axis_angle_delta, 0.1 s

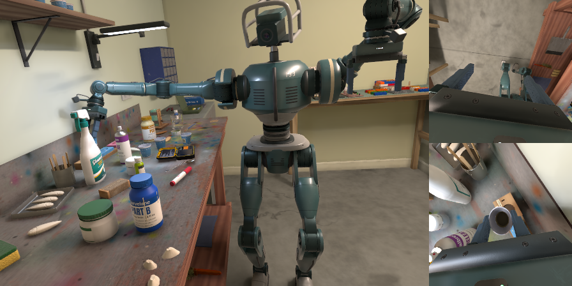R 290 -778 134, 46 -10 -88, -25 -97 -1, 43. L 416 274 270, 0 0 -100, 0 -100 0, 110. Base. Camera 1269 13 392, -93 -23 -29, -21 97 -10

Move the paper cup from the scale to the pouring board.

right position: 1.5 -2.0 -3.2; rotation: -0.14 -0.01 -0.99 5.1; gripper: 4.3
left position: 0.0 0.0 0.0
base: 0.0 0.0 0.0
